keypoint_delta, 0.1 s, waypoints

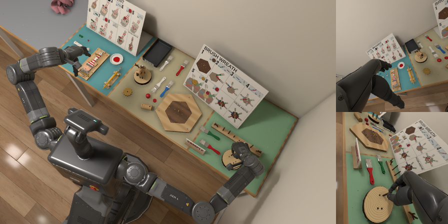R 341 1344 310, 0 100 1, -19 -1 98, 0, tips 15 40 124, 16 55 125, 6 44 68, -10 41 61, -21 40 55. L -408 1048 667, 0 100 0, -37 0 -93, 96, tips 15 12 123, 21 -106 124, 4 -106 125, -13 -107 122, -28 -104 102. Base. Camera 1419, 0 93 38, 100 0 0

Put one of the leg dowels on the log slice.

R500502500500500500500500500t501503499i501495499m500500500r500499501l500500500 L500500501500500498500500499 B500500499
